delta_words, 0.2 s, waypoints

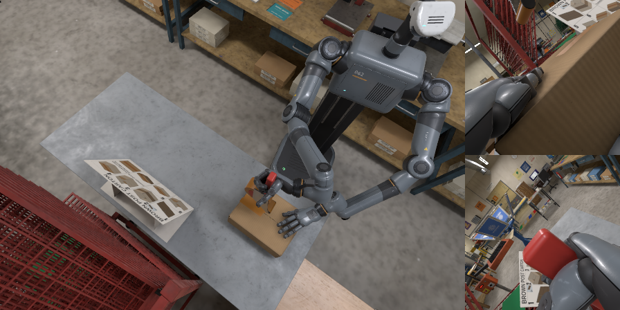R 122 865 272, -88 16 -45, -41 22 88, 24, tips 17 -7 123, 24 34 75, 6 33 75, -12 30 72. L 353 1247 240, -38 90 -21, 79 43 43, 27, tips 59 -103 74, 33 -142 98, 6 -152 102, -22 -143 98. Base. Camera 1299, 6 91 42, 100 -7 0

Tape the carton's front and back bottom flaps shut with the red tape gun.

R left 8 up 13 away 4 tipnear 1 tipright 2t500500500i500501497m500501497r500501496 L right 2 down 13 away 1 tipaway 1 tipright 2 close 14t500500500i499502501m499505505r501502502 B500500500
